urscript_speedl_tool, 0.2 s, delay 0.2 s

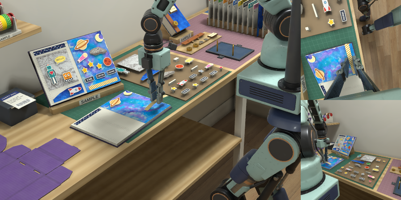R -15 849 1535, 2 100 0, 79 -1 -61, 15. Base. Camera 917, -2 49 87, 100 4 0

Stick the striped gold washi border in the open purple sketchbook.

speedl(in_tool([-0.012, 0.002, 0.016, 0.00, 0.00, 0.00]), a=5)
rq_move(237)
set_base([0.000, 0.000, 0.00])
